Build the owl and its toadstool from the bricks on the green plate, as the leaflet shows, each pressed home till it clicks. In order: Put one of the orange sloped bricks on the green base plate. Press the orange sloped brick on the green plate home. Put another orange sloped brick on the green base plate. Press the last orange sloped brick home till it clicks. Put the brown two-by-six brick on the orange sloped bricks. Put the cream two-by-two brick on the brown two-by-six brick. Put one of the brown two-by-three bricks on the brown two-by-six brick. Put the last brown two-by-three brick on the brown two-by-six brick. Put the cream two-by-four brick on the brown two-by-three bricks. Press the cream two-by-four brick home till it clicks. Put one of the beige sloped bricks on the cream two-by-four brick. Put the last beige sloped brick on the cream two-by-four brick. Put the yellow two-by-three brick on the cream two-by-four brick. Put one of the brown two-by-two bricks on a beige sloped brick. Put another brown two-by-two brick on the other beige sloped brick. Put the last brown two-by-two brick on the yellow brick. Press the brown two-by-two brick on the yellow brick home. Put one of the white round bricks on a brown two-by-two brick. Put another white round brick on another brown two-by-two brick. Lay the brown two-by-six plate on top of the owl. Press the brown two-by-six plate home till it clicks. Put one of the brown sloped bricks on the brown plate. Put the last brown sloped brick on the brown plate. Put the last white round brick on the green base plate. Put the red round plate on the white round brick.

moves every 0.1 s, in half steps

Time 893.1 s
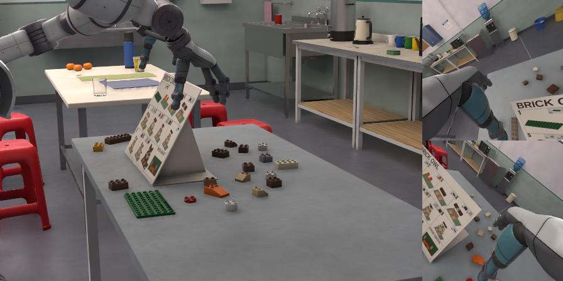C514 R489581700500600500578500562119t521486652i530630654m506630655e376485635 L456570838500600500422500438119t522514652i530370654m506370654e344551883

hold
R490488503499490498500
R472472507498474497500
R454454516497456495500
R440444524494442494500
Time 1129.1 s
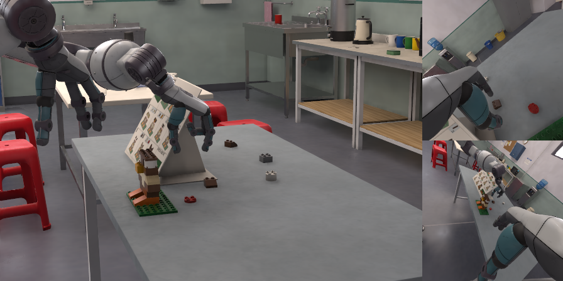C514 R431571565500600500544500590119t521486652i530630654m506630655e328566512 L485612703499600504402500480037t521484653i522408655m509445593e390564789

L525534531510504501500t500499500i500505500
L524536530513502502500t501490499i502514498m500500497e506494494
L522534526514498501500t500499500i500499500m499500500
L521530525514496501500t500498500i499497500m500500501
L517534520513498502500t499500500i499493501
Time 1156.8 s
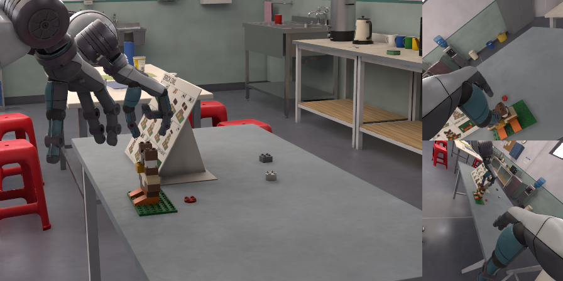C514 R442571534500600500543500590119t521486652i530630654m506630655e340566479 L459594674500600501404500474027t521475653i522409654m509445593e393538776

B500498500
B500494500
B500488500
B500483500
B500479500
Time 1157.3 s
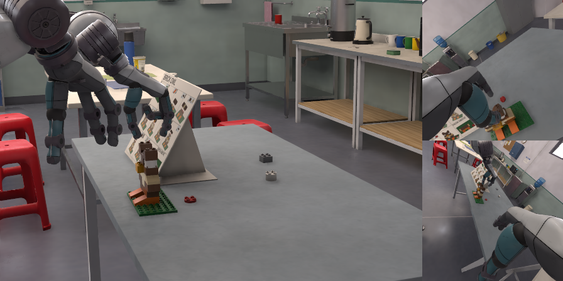C514 R443570530500600500543500590119t521486652i530630654m506630655e341566475 L460594670500600500404500473027t521475653i522409654m509445593e395538772

B501476500
B501472500
B501469500
B500466500
B500464500
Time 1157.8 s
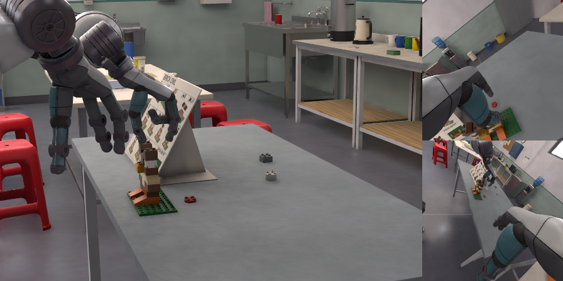C514 R448571515500600500543500590119t521486652i530630654m506630655e345566461 L465594655500600500404500474027t521475653i522409654m509445593e399538757

B500463500
B501462499
B501462499
B501462500
L500500500 B500463500
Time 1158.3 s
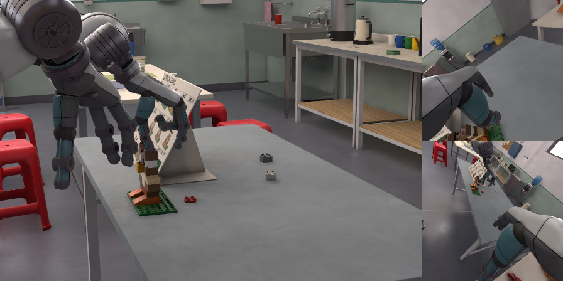C514 R453571497500600500543500590119t521486652i530630654m506630655e351566441 L470594638500600501404500474027t521475653i522409654m509445593e405538738

B500464500
B501466500
B501469500
B500473500
B500476500
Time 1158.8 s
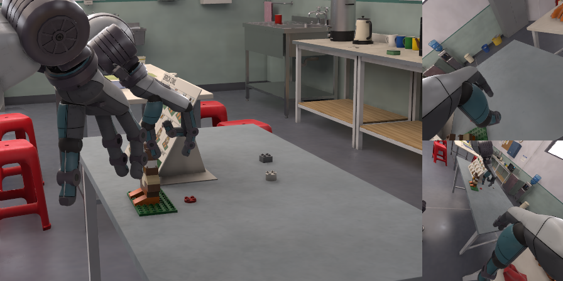C514 R458571480500600500543500590119t521486652i530630654m506630655e356566425 L475594620500600501404500474027t521475653i522409654m509445593e410538721

B500480500
B500484500
B500489500
B501494500
hold
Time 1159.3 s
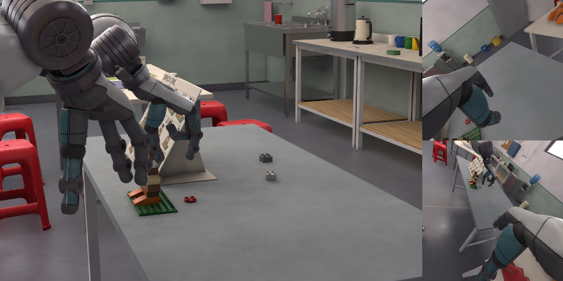C514 R461571471500600500543500590119t521486652i530630654m506630655e358566417 L478594611500600501404500474027t521475653i522409654m509445593e412538714

hold
hold
hold
hold
hold
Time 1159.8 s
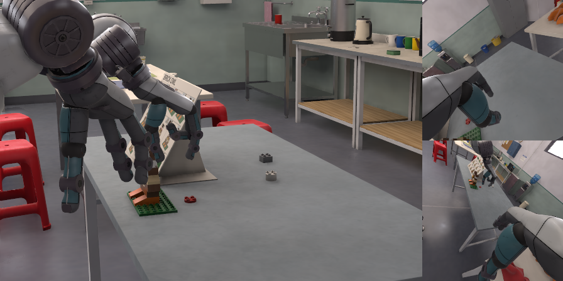C514 R461571472500600500543500590119t521486652i530630654m506630655e358566417 L478594612500600501404500474027t521475653i522409654m509445593e412538714

hold
hold
L513508527500492500500
L527516554500482500500
L539526582500474500500
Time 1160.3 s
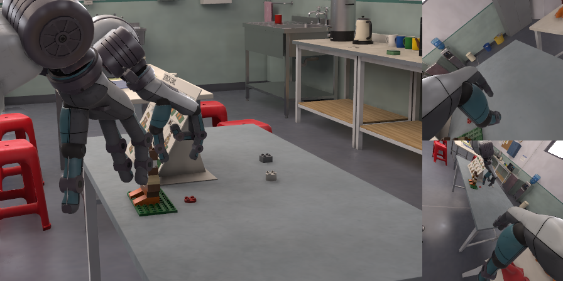C514 R461571471500600500543500590119t521486652i530630654m506630655e358566417 L480595615500600501405500470027t521475653i522409654m509445593e410539716

L548530597500470500500e470506527
L553532606500466500500e470504527
L555532609500466500500e473506521
L553534610502464499500e477510516
L553534610502464499500e482510513
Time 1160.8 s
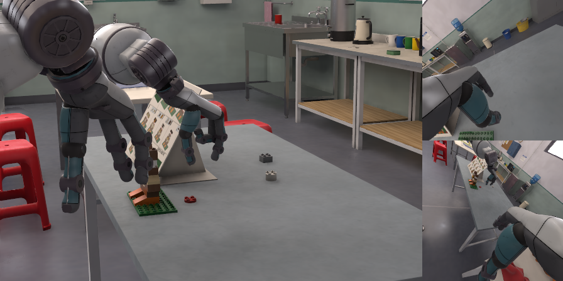C514 R461571472500600500543500590119t521486652i530630654m506630655e358566417 L494604645499600500419499441027t521475653i522409654m509445593e403541721

L555534609501464497500e488510507
L556534611501464497500e493510504
L555532609502466499500e499510498
L555534609502466499500e503512494
L557532608501464497500e509512488
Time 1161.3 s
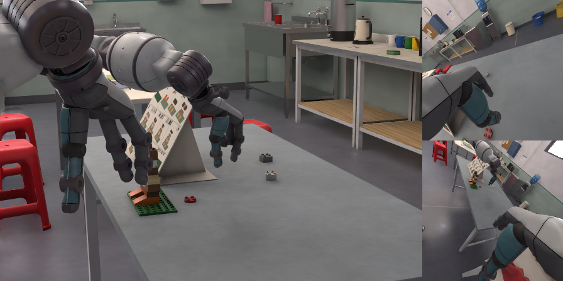C514 R461571472500600500543500590119t521486652i530630654m506630655e358566417 L508613674499600500443499418027t521475653i522409654m509445593e401544722

L555536609502464499500e516514484
L555536609502464499500e523514480
L555532609502466499500e527512475
L557530608502466496500e534512466
L556530606502466496500e540512458
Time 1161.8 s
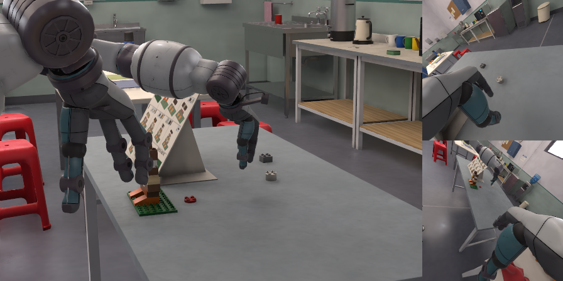C514 R461571472500600500543500590119t521486652i530630654m506630655e358566417 L523622704499600499472499404027t521475653i522409654m509445593e407547716

L553534601503466498500e547514449
L549530594503468498500e550512443
L540524576503474498500
L531514556503482498500
L516512528502490499500
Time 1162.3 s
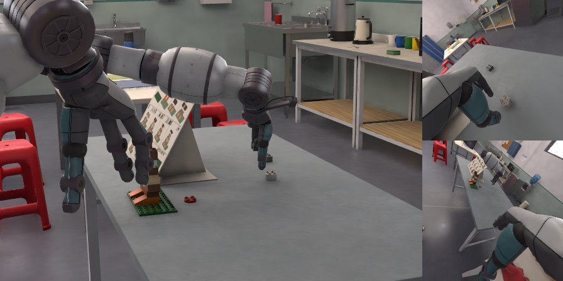C514 R461571472500600500543500590119t521486652i530630654m506630655e358566417 L534629727499600499498499400027t521475653i522409654m509445593e420550702

L507504508
hold
hold
hold
hold
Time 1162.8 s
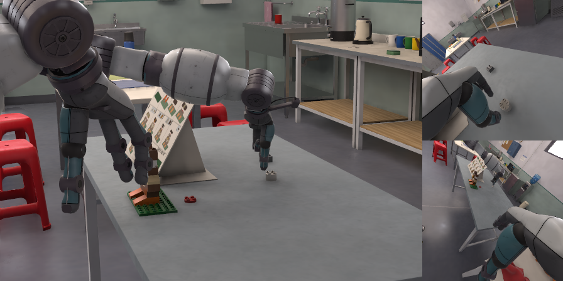C514 R461571472500600500543500590119t521486652i530630654m506630655e358566417 L535629728500600500499500400027t521475653i522409654m509445593e421550701

hold
L502500499
hold
hold
hold
L512514497
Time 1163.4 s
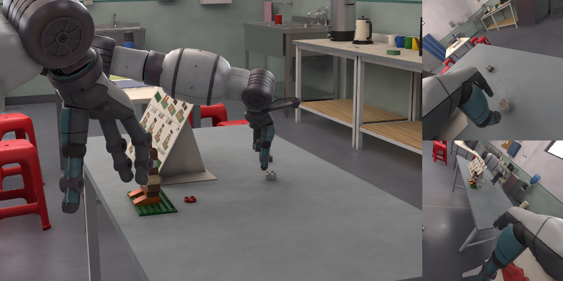C514 R461571472500600500543500590119t521486652i530630654m506630655e358566417 L535629728500600500499500400027t521475653i522409654m509445593e421550700

L525528495t500498500
L527534491502502499500t500496500i500503500
L522526494t501492499i501506500m500500499
L513518499t500499500i500499500m500500501
L504512502t500499500i500501500m500500501
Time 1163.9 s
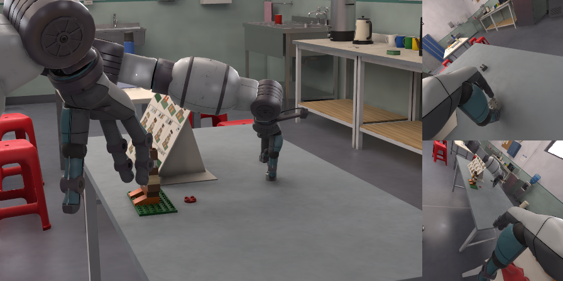C514 R461571471500600500543500590119t521486652i530630654m506630655e358566417 L540636727500600500498500400021t522470653i522411654m509445593e427553690

L500508500t500498500i500503500
L500506500t500496500i500504500
Lt500496500i500504500
Lt500497500i501504500
Lt500498500
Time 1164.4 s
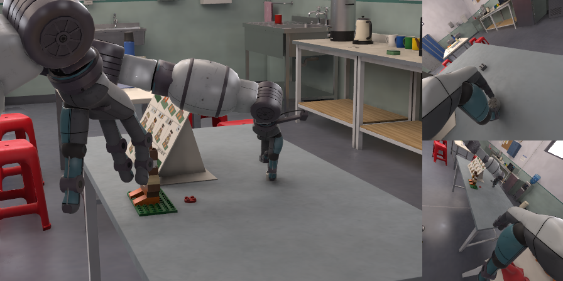C514 R461571471500600500543500590119t521486652i530630654m506630655e358566417 L540637727500600500498500400015t522466653i523416655m509445593e428554689

L498498501t500496499i500504499m500500499
L498486501t501484496i502515496m500500496
L499472498t503473491i504525491
L491458484500506500500t503472491i505527491m500500496
L478454467498514501500m500500496e462476569
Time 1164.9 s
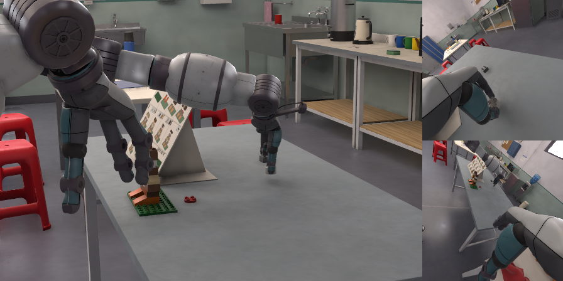C514 R461571471500600500543500590119t521486652i530630654m506630655e358566417 L539631725500600501495501400012t522464653i524419654m509445588e425552694

L460460447498522501500m500500496e444478586
L447468429498530501500t503474492i503525492m500500496e434486585
L437480412498538501500t503476492i502524492m500500496e429492581
L431482402498542501500t503477493i502522493m500500496e431490573
L422492395498546504500t503479494i502520494m500500496e434496562
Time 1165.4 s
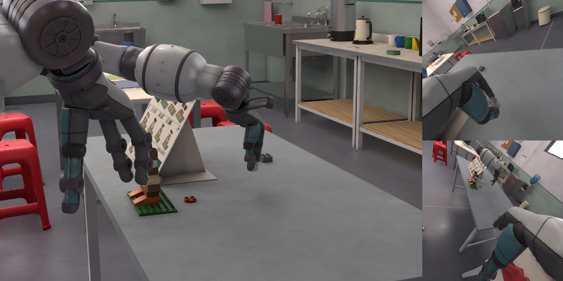C514 R461571472500600500543500590119t521486652i530630654m506630655e358567417 L524624703501600501465502407012t521464653i523418654m509445582e408548715

L419494394497548502500t503480494i503519494e438496553
L418498395497548502500t503481495i503518495m500499498e442494548
L414504397497548502500t502482495i502518495e447496540
L413506400498550504500i502517495e448498538
L412502406498552501500t502483495e449494535
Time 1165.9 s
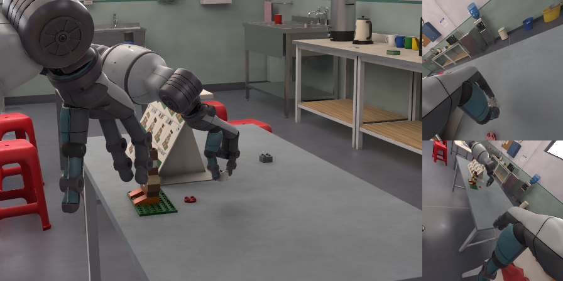C514 R461571472500600500543500590119t521486652i530630654m506630655e358566417 L502623676501600501428501431013t522464653i523418654m509444579e393547727

L404508412499554503500e444496535
L401506422497556502500e438492536
L393508436497558502500e428490540
L386510449498560501500e417486544
L385510466499560503500e410480544
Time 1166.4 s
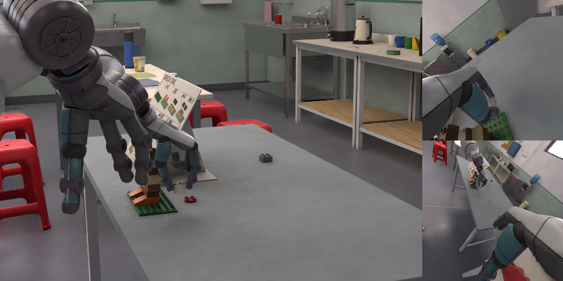C514 R461571471500600500543500590119t521486652i530630654m506630655e358567417 L477625660501600501404501471013t522464653i523418654m509444579e376545737

L387508481498556504500e403474543
L403514492497546502500
L427522499497534502500
L459520501497520502500
L485512502
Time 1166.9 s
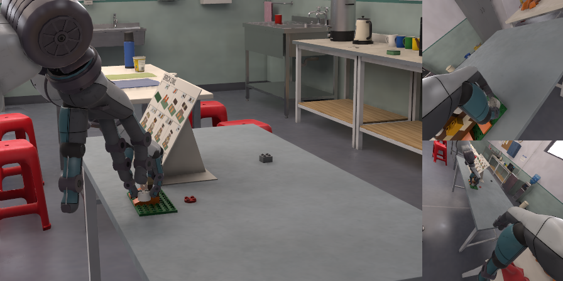C514 R461571472500600500543500590119t521486652i530630654m506630655e358567417 L455628657501600500400501507013t522464653i523418654m509444579e357541744

hold
hold
hold
hold
hold
L498500501
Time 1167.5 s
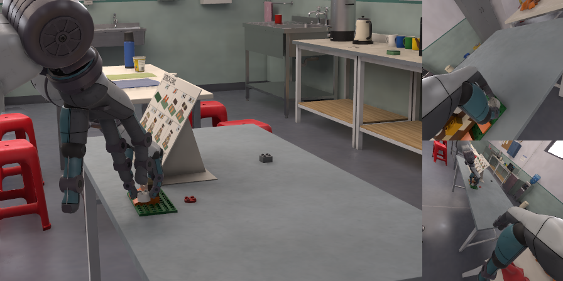C514 R461571472500600500543500590119t521486652i530630654m506630655e358566417 L455629657500600500400500507013t522464653i523418654m509444579e356541744

hold
hold
L500502500
L500512500
L500520500502502499500
L500524500
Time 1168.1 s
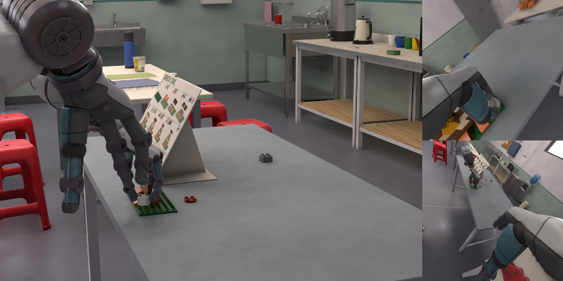C514 R461571472500600500543500590119t521486652i530630654m506630655e358566417 L455631657501600500400501508013t522464653i523418654m509444579e356542744

L500520500
L500516500
L500512500
L499508498
L496504498
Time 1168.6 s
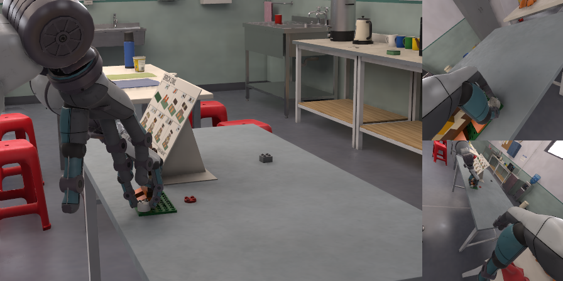C514 R461571472500600500543500590119t521486652i530630654m506630655e358566417 L455635657501600500400501508013t522464653i523418654m509444579e357544743

L498502501
L503502505
L505502501
L505502497t503479494i503520494e512496497
L501504497t504472491i505527491
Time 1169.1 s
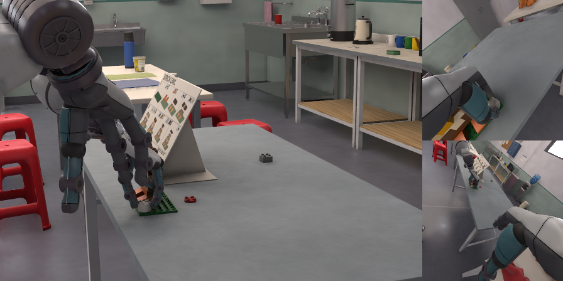C514 R461571472500600500543500590119t521486652i530630654m506630655e358566417 L455635657501600500400501508013t522464653i523418654m509444579e357544743

L497506499t504471490i505528490
L496514500t504470490i505529490
L497522499
L498526501
L497530499t503471490
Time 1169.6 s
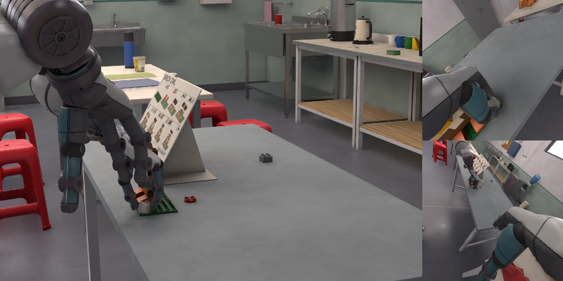C514 R461571471500600500543500590119t521486652i530630654m506630655e358566417 L455636657502600500400502508012t522463653i524418654m509444579e357544743

hold
hold
hold
hold
L498522501t502478493i503522493
L498514501500500504500t501492498i501508498
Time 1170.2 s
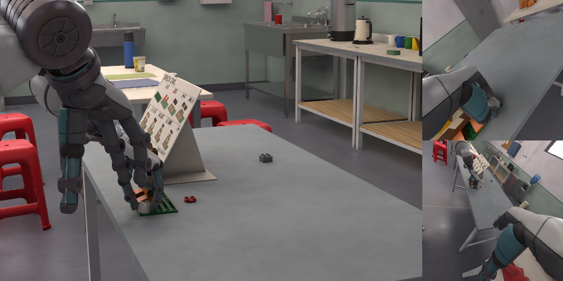C514 R460571471500600500543500590119t521486652i530630654m506630655e358567417 L455636657502600500400502508012t522463653i524418654m509444579e357545743

L498508501t500501500i500501500
L497504499i500499500
L497502499t500501500
hold
L500500500t500503500i500498500
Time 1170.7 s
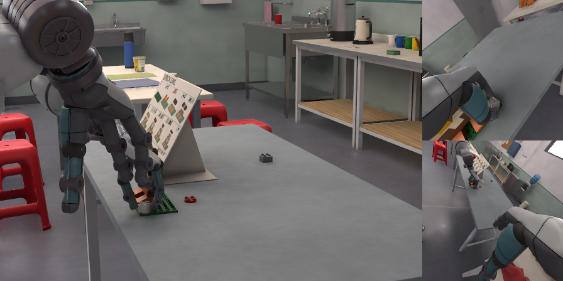C514 R461571471500600500543500590119t521486652i530630654m506630655e358567417 L455636657501600501400501508015t522465653i524416654m509444579e357544743

Lt500506500i499496500m500501504
Lt500506500i498494500m500500507
L500498500i498497500m500500507
L500492500i499500500m500500507
L500484500m500501506
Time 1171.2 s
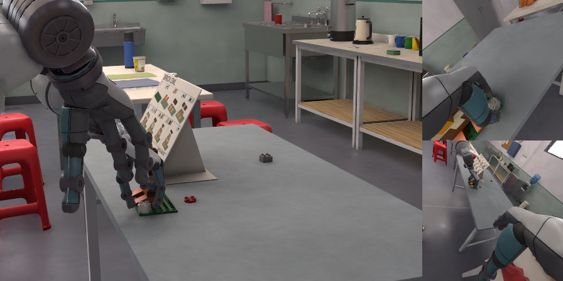C514 R461571472500600500543500590119t521486652i530630654m506630655e358567417 L455635657500600501400500508023t521472653i522411654m509445589e357544743

L500468500m500500503
L500452500m500500502e498476504
L500448500m500500502e499470505
L500454500
L500474500
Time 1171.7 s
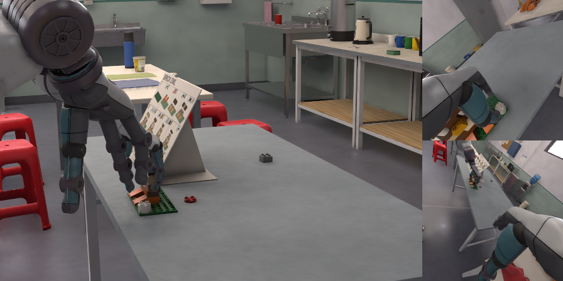C514 R461571471500600500543500590119t521486652i530630654m506630655e358566417 L455623657501600501400501508023t521472653i522411654m509446592e356539745

hold
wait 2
L500500500
Lt500505501i500494501
Lt499517503i499483502
Lt500527502i499468500
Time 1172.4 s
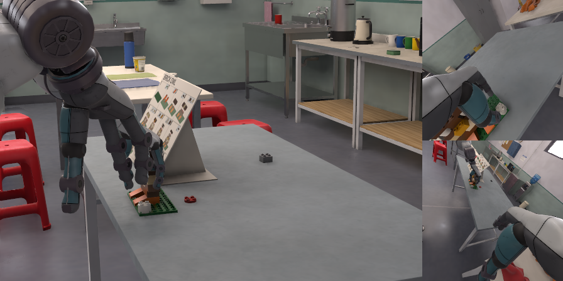C514 R461571471500600500543500590119t521486652i530630654m506630655e358566417 L455623657500600501400500508028t521475653i522407655m509445592e356538745

Lt501534498i500468497
Lt501525496i501479496
hold
hold
hold
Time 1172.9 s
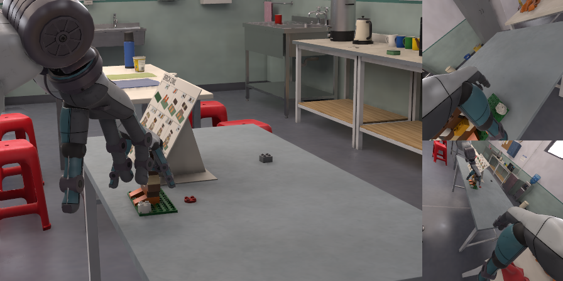C514 R461571472500600500543500590119t521486652i530630654m506630655e358566417 L455623657500600501400500508085t522513652i522371653m509445592e356538745

hold
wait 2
L511498503501490502500t500493502i500508502
L523494507501478502500t500489502i500512502
L534492510500470500500t500487501i500513501
L541490511500464500500t500488500i500511500
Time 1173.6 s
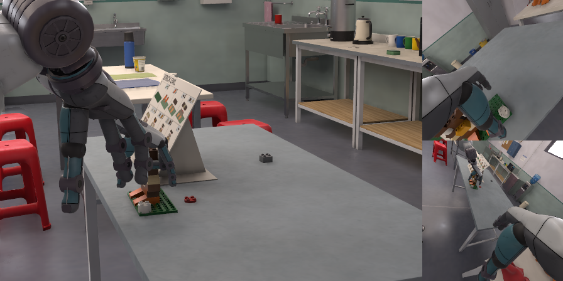C514 R461571472500600500543500590119t521486652i530630654m506630655e358566417 L459622659500600500400500495068t522503654i522383655m509445592e360539743

L545490513500458500500t499490500i499510500
L549492516502452499500t499490500i499510500e559512477
L548498518502448499500t500491498i500510494e562514475
L545500518502448499500t501490491i501510488e560518472
L535510521502446499500t503489485i503509484e555524472
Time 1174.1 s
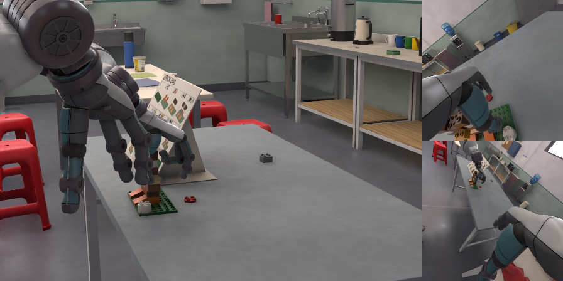C514 R461571471500600500543500590119t521486652i530630654m506630655e358566417 L471621663499600500412499453042t522486650i522401648m509445592e374544738

L530512524502446499500t503491483i502504491
L519520528503446501500t501495490i501503493
L516516530503446501500t500496495i500500501
L509518532502444499500t500493497i500503501m500500499e532522476
L506518534502446499500t500501499i501501498m500500501e528520477
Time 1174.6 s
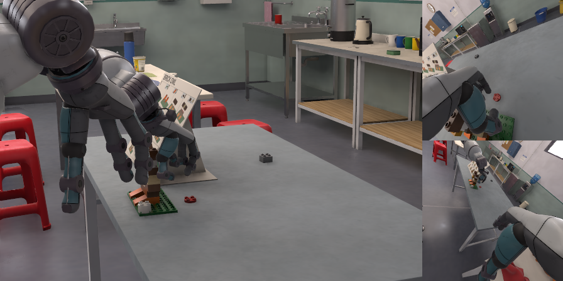C514 R461571472500600500543500590119t521486652i530630654m506630655e358567417 L477625671500600499446499416027t524474634i524407639m509445592e384550731

L505518536503448501500t500501502i500501499m499500500e525522479
L504524535501450502500t500495500i501507497m500500498e522524478
L501528530503456501500t500501499i500500498m500500501e518526480
L502524527503462501500t500500499i500500499m500500501e513522483
L500526521501470502500t500503500i500497500e511520487
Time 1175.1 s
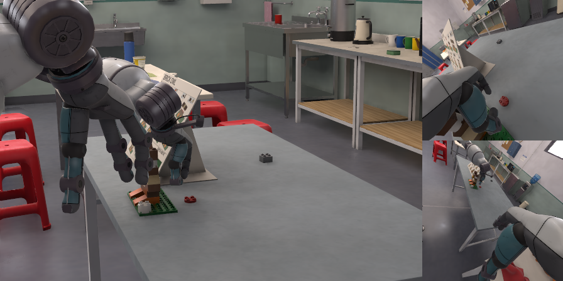C514 R461571472500600500543500590119t521486652i530630654m506630655e358566417 L477630679500600500482500402024t524473633i525411635m509446592e389556726

L502520515500478500500i500499500
L501514509502488499500
hold
hold
hold
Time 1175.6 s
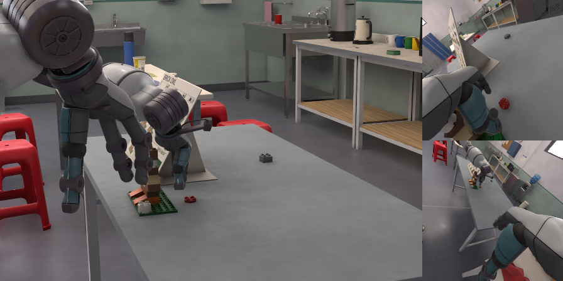C514 R461571472500600500543500590119t521486652i530630654m506630655e358566417 L478633681500600500496500400027t524474633i525409635m508445593e390559725

L511520498
L521540497
L523548496
L520538498t500499500i500501500
L510524497t500498499i500502499m500500499
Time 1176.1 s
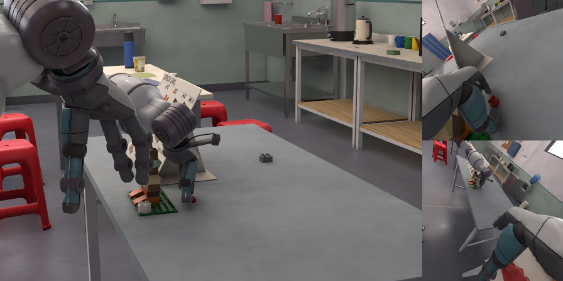C514 R461571472500600500543500590119t521486652i530630654m506630655e358566417 L482643681499600500496500400026t524474633i525410635m508445593e393563721

L502514499t500499500i500501500m500501500
L498510501m500500501
L498508501t500499500i500501500m500500501e501496502
L500506500t500495500i500505500
Lt500492500i501508501
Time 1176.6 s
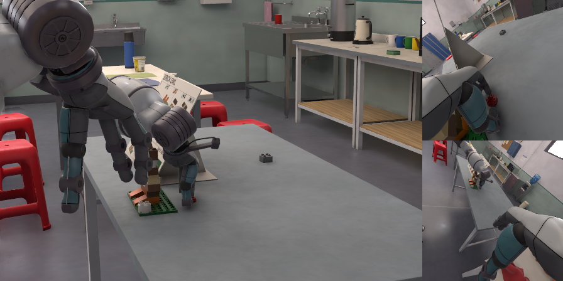C514 R461571471500600500543500590119t521486652i530630654m506630655e358566417 L482644681500600501496501400021t524470633i525413634m508446593e393563721

Lt500490500i501510501
Lt501495499i501504499m500500498
Lt501494497i501505497m500501496
Lt500498498i500502498
Lt500499500i500501501m500500496
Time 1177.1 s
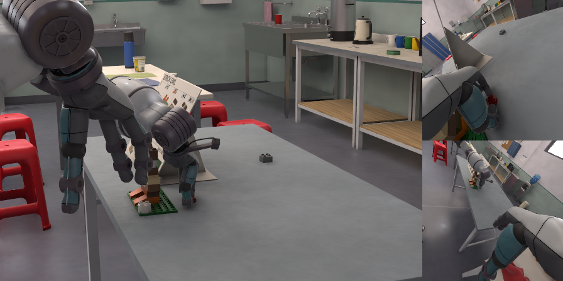C514 R461571471500600500543500590119t521486652i530630654m506630655e358566417 L482644681500600501496501400012t524465632i526418633m508447590e393563721

hold
Lm500499499
hold
L500498500
L500492500t500497500i500503500
L501486502
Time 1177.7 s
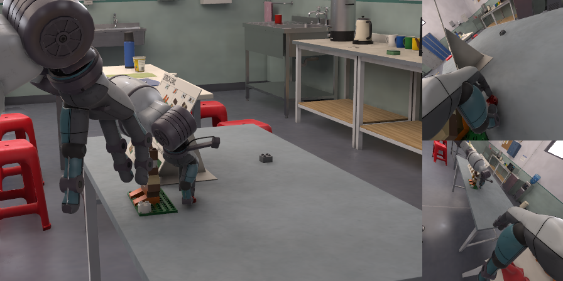C514 R461571472500600500543500590119t521486652i530630654m506630655e358567417 L482644681500600501496501400013t524465633i526419635m508445588e393563721

L500478500498502501500
L499460494498506501500t500497499i500503499
L496442481500516500500t501496499i501504499
L490442459500538500500t501495498i501505498m500500499e493464520
L482454438500558500500e486460524
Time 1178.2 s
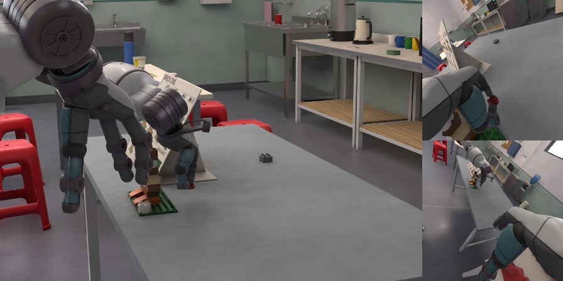C514 R461571472500600500543500590119t521486652i530630654m506630655e358566417 L481631675500600500476500403012t524464633i526419635m508445587e392558724

L478468434500574500500t500494498i501506498m500500498e473464530
L474480441498582501500i501507497e460466535
L465488453498584501500t500493497m500500498e446466543
L459490462498584501500t501492497i501508497e433464548
L449494472498584501500m500500498e418464550
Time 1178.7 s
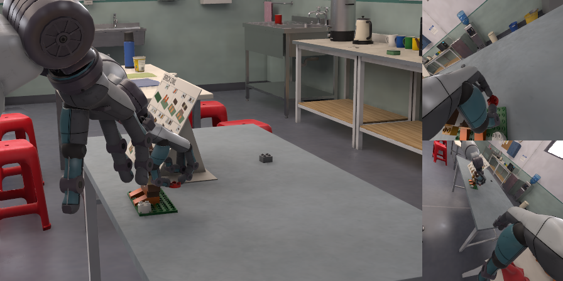C514 R461571472500600500543500590119t521486652i530630654m506630655e358567417 L472627661499600502417500445011t524464633i526420635m508445585e382548733

L441496479496584500500t501491496i502509496m500500498e407462550
L435502487496580500500t501490496m500500498e402464546
L433508493496572500500i502510496m500500498e407468539
L445516497496554500500e427478526
L461524500497536499500t501489496i501511495m500499498e454488516
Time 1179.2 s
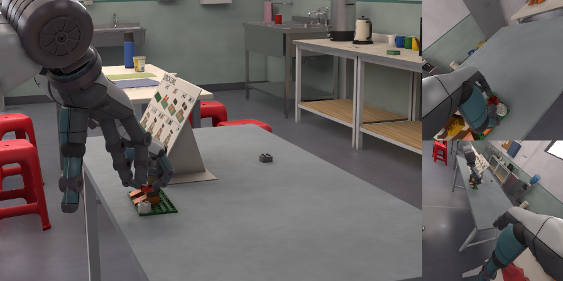C514 R461571472500600500543500590119t521486652i530630654m506630655e358566417 L457628658500600501400500503011t524464633i526420635m509445582e360540743

L482518501498518501500t502488495i502512494m500499498e476496507
L494506501498506501500i502511495m500499498
L500500500
hold
hold
hold
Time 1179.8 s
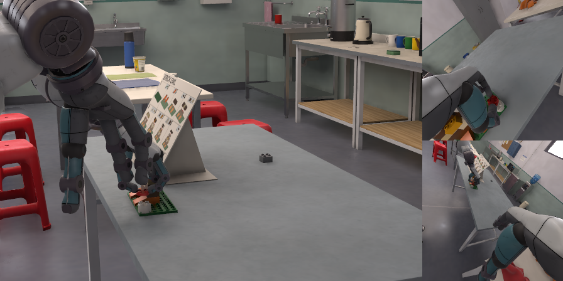C514 R461571472500600500543500590119t521486652i530630654m506630655e358566417 L455630658500600500400500508012t524464634i526420635m509444580e357540744

L501508502500490496500t501489495m500500499
L504518502502482492500
L501522502
L500520500t501489496
L501516502
